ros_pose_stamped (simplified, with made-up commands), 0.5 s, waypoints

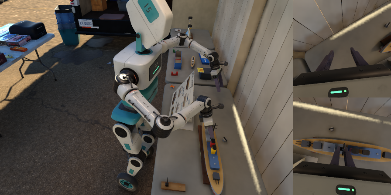R 548 -85 145, 34 9 -94, 25 -97 0, 16. L 548 399 179, 41 -7 -91, -17 -99 0, 71. Base. Camera 479 -948 1016, -30 73 -61, 92 38 0
right_pose: {position: {x: 0.5485, y: -0.0846, z: 0.1454}, orientation: {x: -0.976, y: -0.122, z: -0.176, w: 0.023}}
right_gripper: {position: 0.0163}
left_pose: {position: {x: 0.5483, y: 0.3985, z: 0.1792}, orientation: {x: 0.973, y: -0.082, z: 0.213, w: 0.018}}
left_gripper: {position: 0.0710}
base: {forward: 0.0000, left: 0.0000, turn_left: 0.000}

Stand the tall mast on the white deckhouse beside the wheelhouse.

right_pose: {position: {x: 0.5487, y: -0.0822, z: 0.1287}, orientation: {x: -0.975, y: -0.127, z: -0.180, w: 0.023}}
right_gripper: {position: 0.0114}
left_pose: {position: {x: 0.5485, y: 0.3984, z: 0.1796}, orientation: {x: 0.973, y: -0.082, z: 0.214, w: 0.019}}
